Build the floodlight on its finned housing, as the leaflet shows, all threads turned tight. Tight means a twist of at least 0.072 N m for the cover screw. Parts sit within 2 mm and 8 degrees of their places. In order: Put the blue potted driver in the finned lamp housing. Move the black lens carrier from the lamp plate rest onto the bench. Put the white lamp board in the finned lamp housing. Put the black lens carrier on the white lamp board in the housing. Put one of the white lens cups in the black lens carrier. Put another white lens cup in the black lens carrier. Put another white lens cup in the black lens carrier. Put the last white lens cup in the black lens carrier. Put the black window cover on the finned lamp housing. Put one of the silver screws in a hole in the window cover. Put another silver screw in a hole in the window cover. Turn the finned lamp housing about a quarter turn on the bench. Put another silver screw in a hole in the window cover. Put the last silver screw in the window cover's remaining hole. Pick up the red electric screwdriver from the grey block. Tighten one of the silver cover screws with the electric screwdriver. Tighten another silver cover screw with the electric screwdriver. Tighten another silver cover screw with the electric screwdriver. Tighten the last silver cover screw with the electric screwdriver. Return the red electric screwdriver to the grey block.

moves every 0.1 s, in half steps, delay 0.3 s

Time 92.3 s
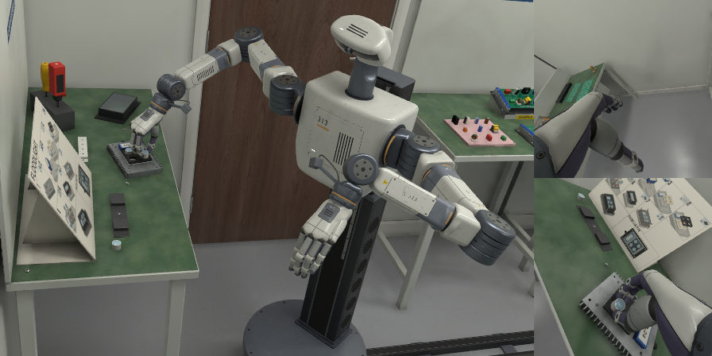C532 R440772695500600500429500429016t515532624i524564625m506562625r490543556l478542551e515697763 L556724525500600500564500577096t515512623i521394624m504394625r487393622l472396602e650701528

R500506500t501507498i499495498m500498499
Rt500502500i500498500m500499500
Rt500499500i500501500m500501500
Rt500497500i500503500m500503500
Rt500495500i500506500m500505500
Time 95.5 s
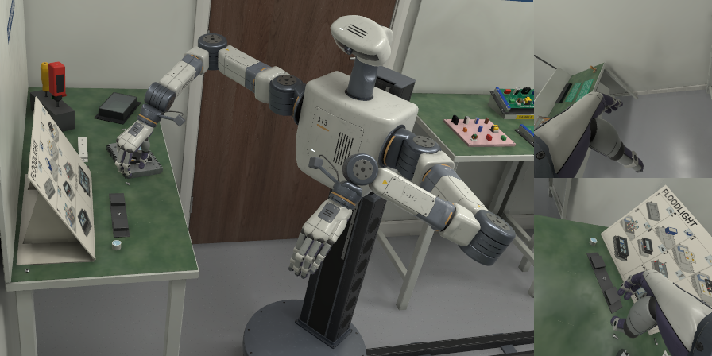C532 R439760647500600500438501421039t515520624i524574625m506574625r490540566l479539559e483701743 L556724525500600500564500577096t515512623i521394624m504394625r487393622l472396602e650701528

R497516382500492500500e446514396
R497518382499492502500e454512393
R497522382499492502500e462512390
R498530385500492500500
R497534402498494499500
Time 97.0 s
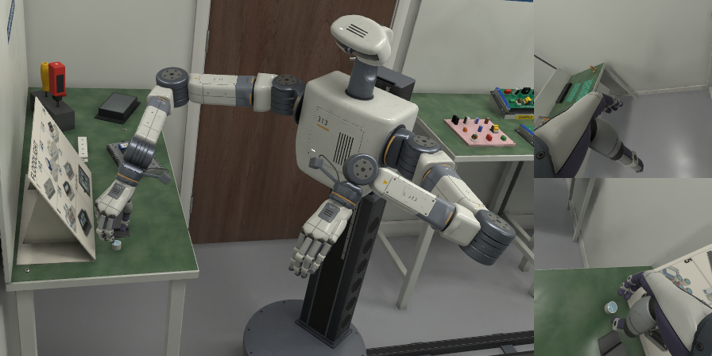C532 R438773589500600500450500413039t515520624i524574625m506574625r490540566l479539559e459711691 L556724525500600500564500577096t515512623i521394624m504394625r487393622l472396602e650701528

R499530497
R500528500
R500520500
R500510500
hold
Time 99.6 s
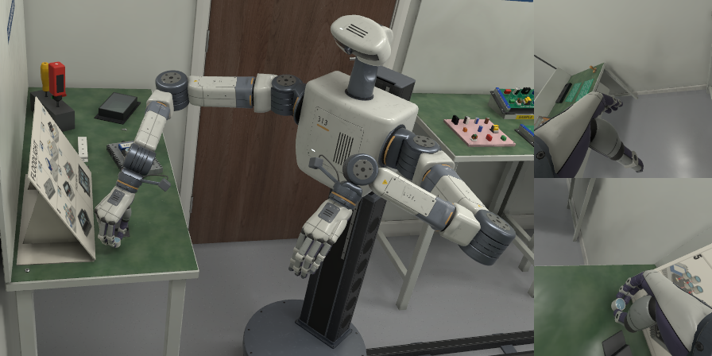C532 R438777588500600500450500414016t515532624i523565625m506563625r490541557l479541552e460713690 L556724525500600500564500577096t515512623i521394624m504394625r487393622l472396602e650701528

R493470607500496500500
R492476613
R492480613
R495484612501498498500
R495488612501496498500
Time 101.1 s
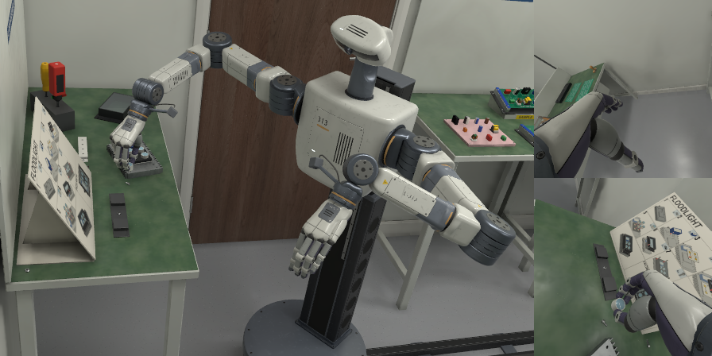C532 R433763662500600500455500411016t515532624i524565625m506563624r490542556l478542551e490699749 L556724525500600500564500577096t515512623i521394624m504394625r487393622l472396602e650701528

R494530570502498501500
R495528540
hold
hold
hold
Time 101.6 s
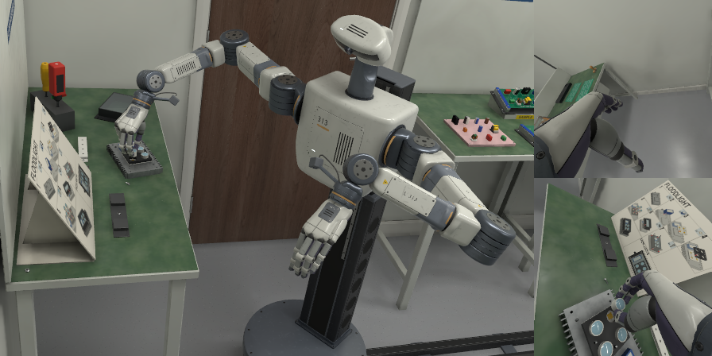C532 R432768688500600500457500410016t515532624i524565625m506563624r490542556l478542551e504699758 L556724525500600500564500577096t515512623i521394624m504394625r487393622l472396602e650701528

R502500501
hold
R501506503
R503512503
R503512503
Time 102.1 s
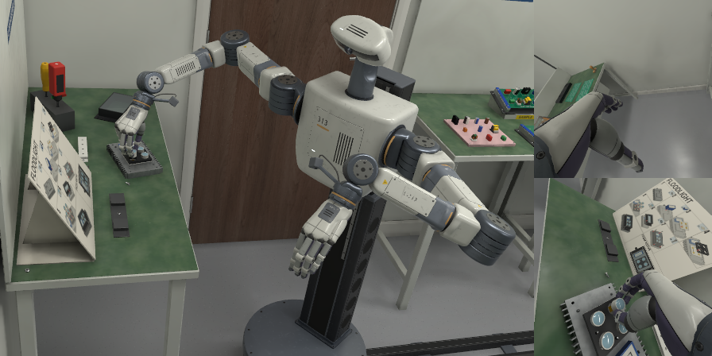C532 R432769689500600500457500410016t515532624i524565625m506563624r490542556l478542551e504699758 L556724525500600500564500577096t515512623i521394624m504394625r487393622l472396602e650701528

R501510503
R500508500
R500508500
hold
R500502500
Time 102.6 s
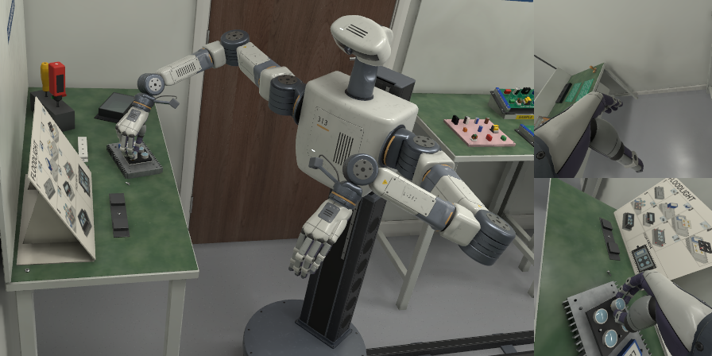C532 R432771690500600500457500410016t515532624i524565625m506563624r490542556l478542551e504699758 L556724525500600500564500577096t515512623i521394624m504394625r487393622l472396602e650701528

hold
Rt502509498i498494499r500501499
hold
R500502500
R500504500
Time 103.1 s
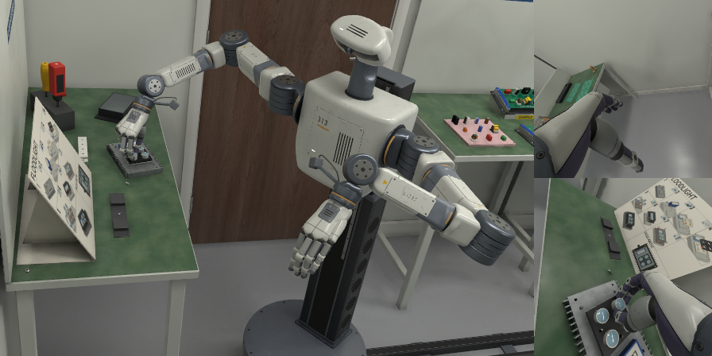C532 R432772690500600500457500410016t515532624i524565625m506563624r490542556l478542551e503700758 L556724525500600500564500577096t515512623i521394624m504394625r487393622l472396602e650701528

R500506500t501504499i500497499m500499500
Rt499500500i501500500m500500501
Rt500498500i500502500m500502500
Rt500496500i500504500m500504500
Rt500493500i499506500m500506500r500499502l500499501
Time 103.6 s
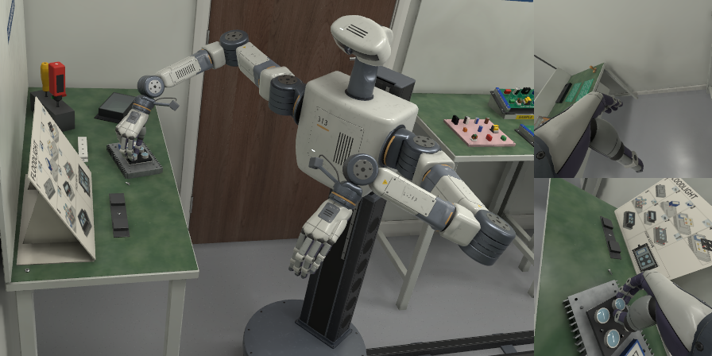C532 R432773690500600500457500410017t516532624i523565625m506563625r490543556l478542551e503700758 L556724525500600500564500577096t515512623i521394624m504394625r487393622l472396602e650701528

Rt500492500i500506500m500505500r500498506l501498505
Rt500492500i500505500r500499504l500499504
Rr500497504l501498504
Rt499496500i500502500r500498504l500499504
Rt499499500i500499500r500500505l501499505
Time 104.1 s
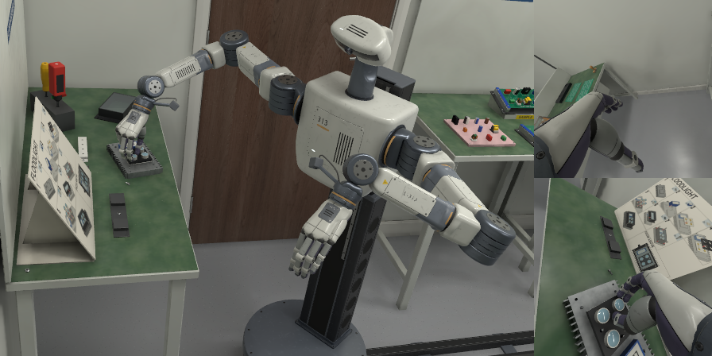C532 R432773690500600500457500410028t515526624i523570625m506569625r490542558l478541552e503700758 L556724525500600500564500577096t515512623i521394624m504394625r487393622l472396602e650701528

Rt500504500m500499500l500500503
Rt501509499i500497500m500497499r500501499l500501499
Rt501513498i500495499m500495499r500500497l501500497
Rr500500497l501501497
Rt499495501i500500501m500503501r500500502l500500502
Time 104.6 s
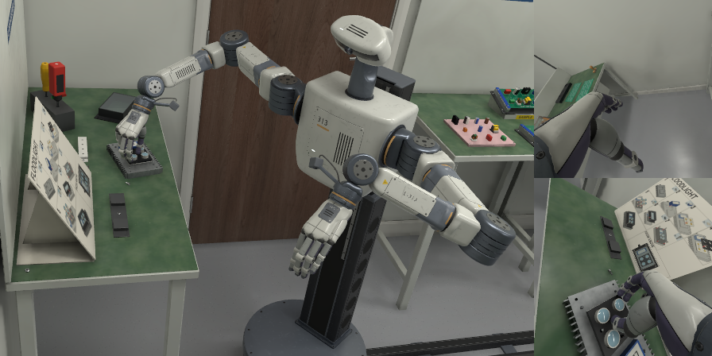C532 R432773690500600500457500410034t515522624i524572625m506570625r490540565l479539559e503700758 L556724525500600500564500577096t515512623i521394624m504394625r487393622l472396602e650701528

Rt499491502i500502501r500500502l500500502
R500496500t499491502m500504501r500500502
R500488500t500496501i500503501r500500502l500500501
R498476499t500499500i500501500
R500466500r500500501
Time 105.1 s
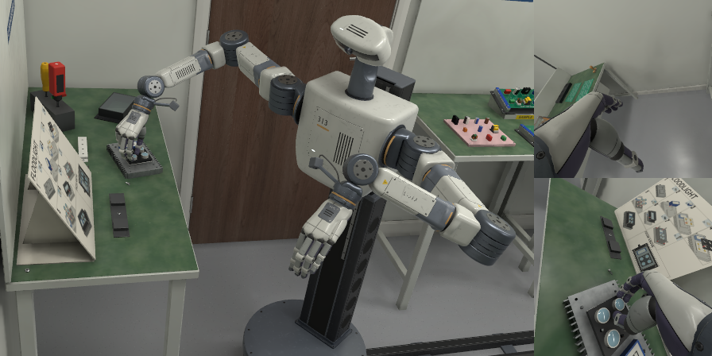C532 R432773690500600500457500410026t515527624i523568625m506569625r490540564l479539558e503700758 L556724525500600500564500577096t515512623i521394624m504394625r487393622l472396602e650701528

R498462510500504500500t500491500i500509500m500510500
R489460533500514500500t500478500i500521500m500522500
R481462560498526499500t501472500i500531499m500529500
R472470586498536499500t501476499i500523499m500526500
R469480600501538498500t500484498e535496514
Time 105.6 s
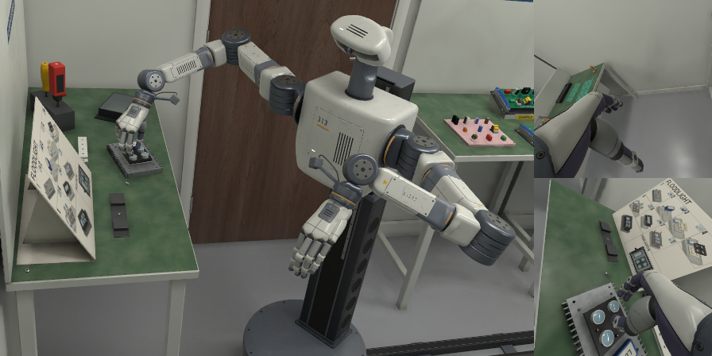C532 R432767691499600500457500410036t515522624i524572626m506572625r490540566l478539559e505699759 L556724525500600500564500577096t515512623i521394624m504394625r487393622l472396602e650701528

R467488606500540500500i500505499
R466492608500540500500
R464494607500540500500
R466500608502540501500
R466502608502542501500
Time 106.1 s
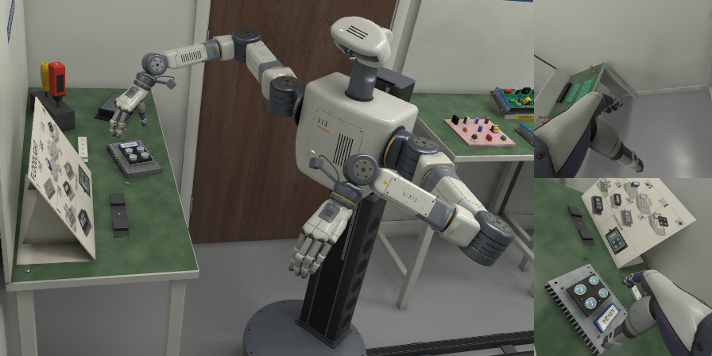C532 R425760711500600500433500426096t515489623i524604625m506606626r490540566l478539559e513697762 L556724525500600500564500577096t515512623i521394624m504394625r487393622l472396602e650701528

R466504608502542501500
R467504606500540500500
R465508605500540500500
R465510605500540500500
R464512607502540501500
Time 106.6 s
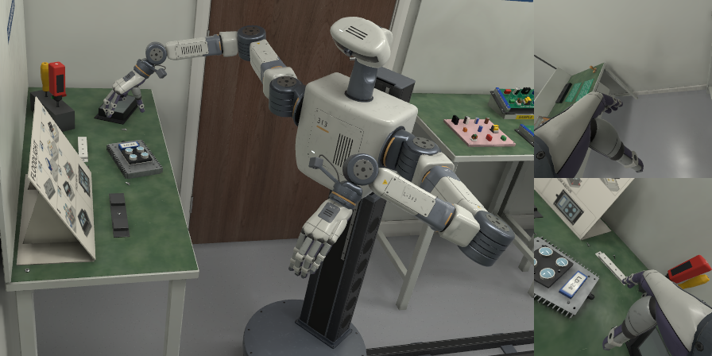C532 R417760738500600500411500454096t515488623i524606624m506606626r490540566l478539559e516695763 L556724525500600500564500577096t515512623i521394624m504394625r487393622l472396602e650701528

R466516608502540501500
R467520606502540501500
R468526604502540501500
R470532590502538501500
R477536564502530501500
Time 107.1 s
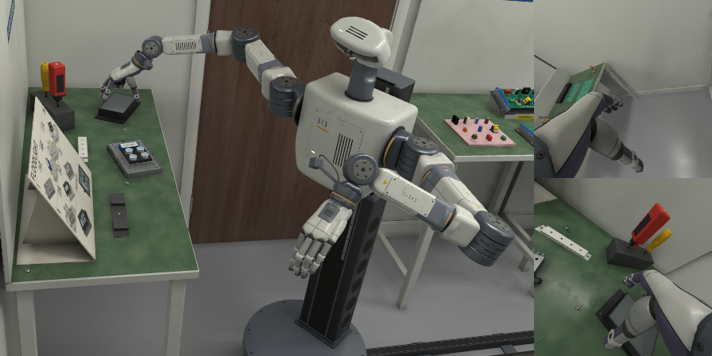C532 R408762765500600499401500488096t515488623i524606624m506606626r490540566l478539559e511697761 L556724525500600500564500577096t515512623i521394624m504394625r487393622l472396602e650701528

R485530537502520501500
R495516515
hold
R500500500
hold
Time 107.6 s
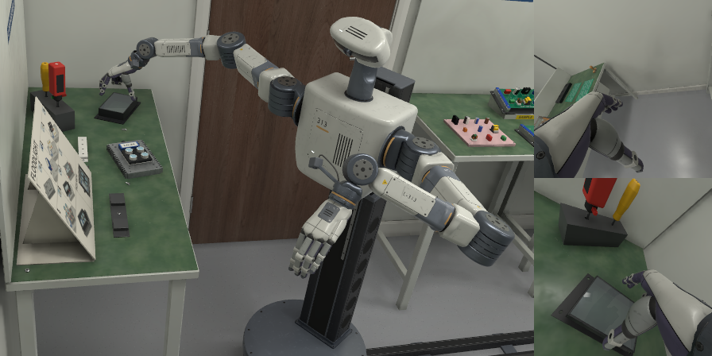C532 R402770785500600500401500516096t515488623i524606624m506606626r490540566l478539559e501702757 L556724525500600500564500577096t515512623i521394624m504394625r487393622l472396602e650701528

R498502499
R503510499
R507520499
R506528501
R503530499
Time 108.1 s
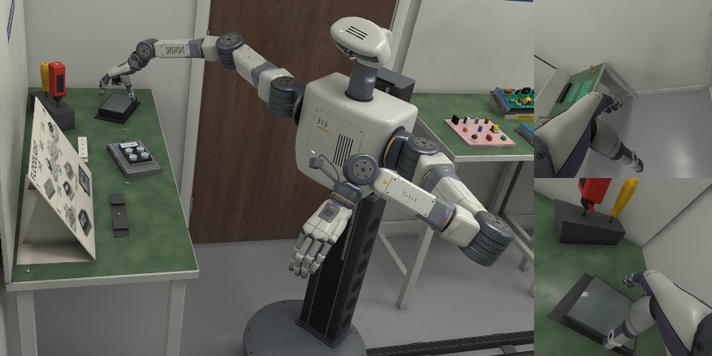C532 R402770785500600500401500517096t515488623i524606624m506606626r490540566l478539559e501702756 L556724525500600500564500577096t515512623i521394624m504394625r487393622l472396602e650701528

R498528499
R498522499501502498500
R500512500
hold
hold
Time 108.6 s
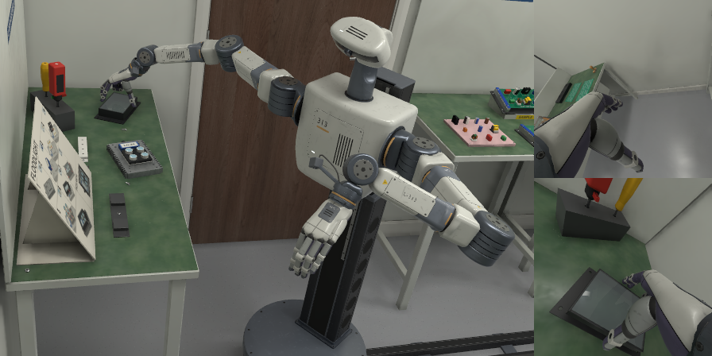C532 R403777785500600500401500517096t515488623i524606624m506606626r490540566l478539559e500705756 L556724525500600500564500577096t515512623i521394624m504394625r487393622l472396602e650701528

Rt500504501i500494501m500496499
Rt500511501i500493501m500488499
Rt500508501i500493501m500489500
Rt500501500i500499500m500494500
Rt500509502i500496501m500496501r500500499
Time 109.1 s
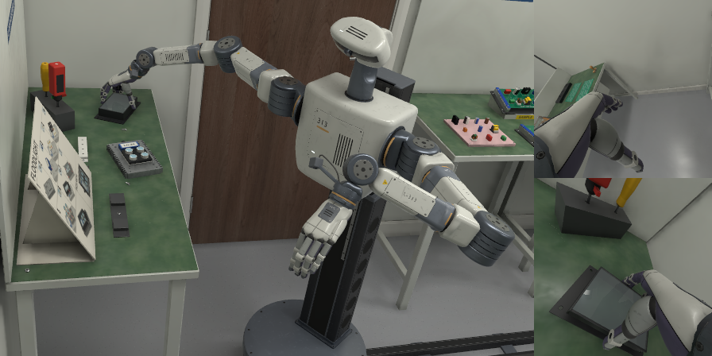C532 R403778785500600501402500518096t515490624i524602625m506603625r490540566l478539559e500705756 L556724525500600500564500577096t515512623i521394624m504394625r487393622l472396602e650701528

Rt500520504i500492502m500493501r500500497l501500497
Rt500529503i499488502m500489500
Ri499487502m500487500r500500497
Rt501525502r500500497l501500498
Rl500500498
Rr500500497l500500498
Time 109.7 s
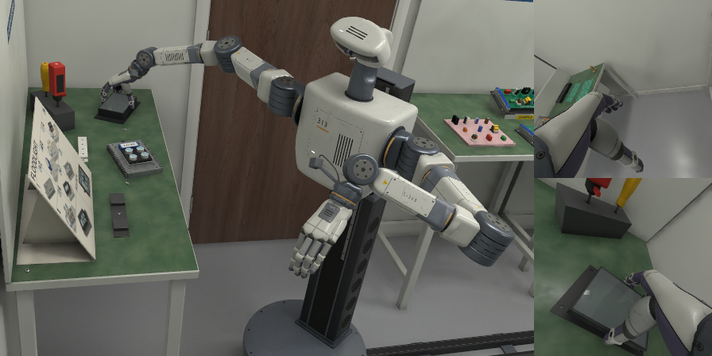C532 R403778785500600501402500518090t515494625i524600625m506599625r490540564l479539557e500705756 L556724525500600500564500577096t515512623i521394624m504394625r487393622l472396602e650701528

Rr500500497l500500498
R500496500
R500490500r500501497l500501498
R500480500
R502472501
R504462491500496500500r499501499l500501499
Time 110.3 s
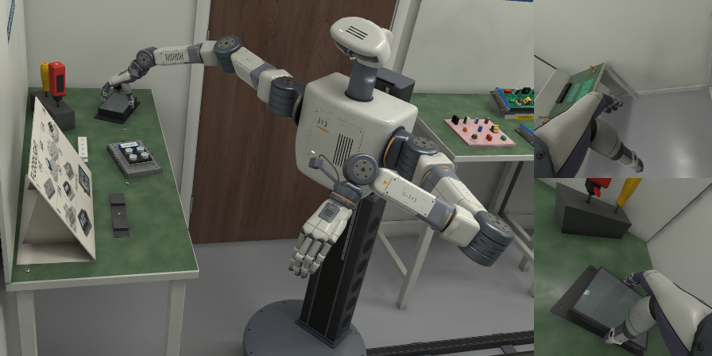C532 R403778785500600501402500518089t515495625i524600625m506599625r490540559l479539553e500705756 L556724525500600500564500577096t515512623i521394624m504394625r487393622l472396602e650701528

R512454470500490500500
R518452442497484501500
R529458418500480500500i499486502r500502499l500501499
R534466401500478500500
R536472393500476500500
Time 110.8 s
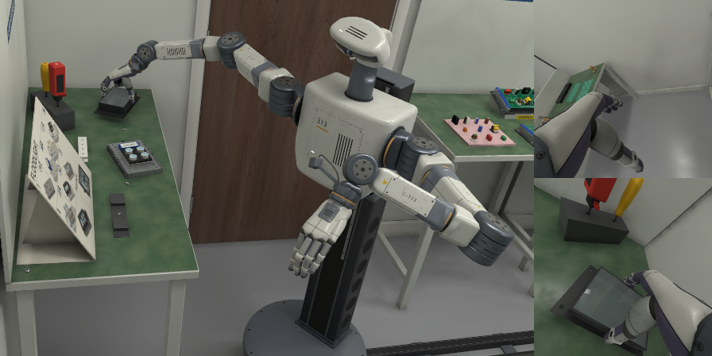C532 R403771783500600501401500515089t515495625i524600625m507599625r490541557l478541551e503700758 L555724525500600500564500577096t515512623i521394624m504394625r487393622l472396602e650701528

R534476392498476499500
R535480395498476499500
R536484393498476499500
R537486391498476499500
R535488391498476499500
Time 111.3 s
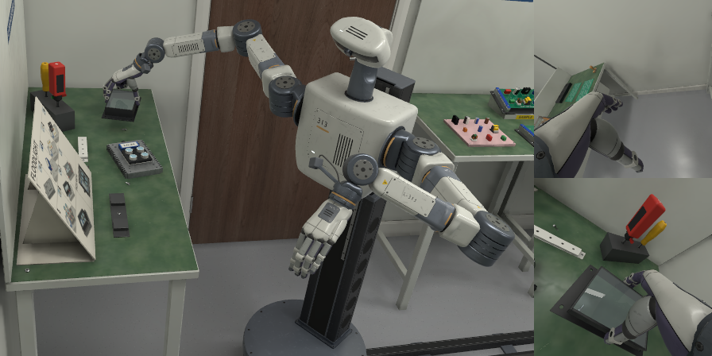C532 R411762759500600501400500496089t515495625i524600625m507599625r490543556l478542551e514690762 L556724525500600500564500577096t515512623i521394624m504394625r487393622l472396602e650701528

R536492393498476499500
R537494391498476499500
R537496391498476499500
R537502391500476500500
R534508392500476500500
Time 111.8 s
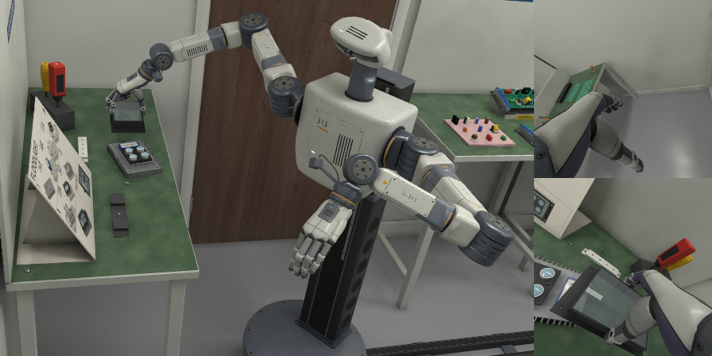C532 R420759732500600501403500475089t515495625i524600625m507599625r490543556l478542551e517684762 L556724525500600500564500577096t515512623i521394624m504394625r487393622l472396602e650701528

R532516402498478499500
R524524429498482499500
R515524458498488499500
R507514481500494500500
R502504495
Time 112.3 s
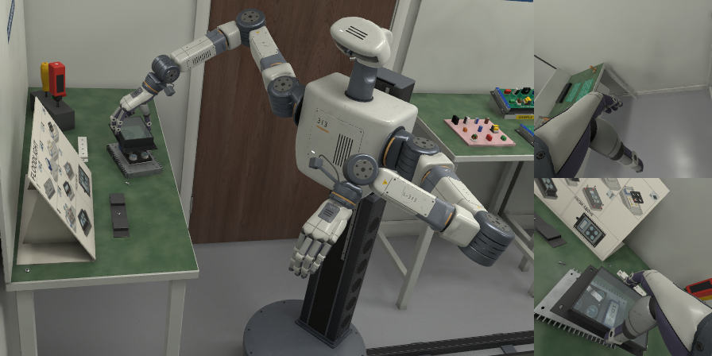C532 R429760706500600500410500456089t515495625i524600625m507599625r490543556l478542551e514681760 L556724525500600500564500577096t515512623i521394624m504394625r487393622l472396602e650701528

hold
hold
hold
R501508503
R502518505
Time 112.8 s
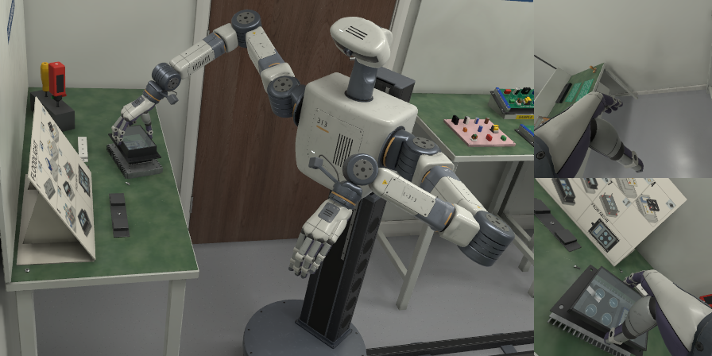C532 R431763700500600500413500451089t515495625i524600625m507599625r490543556l478542551e511682759 L556724525500600500564500577096t515512623i521394624m504394625r487393622l472396602e650701528

R503524503502500501500
R501524503
R500524500
R500524500
R501520498
R500512500
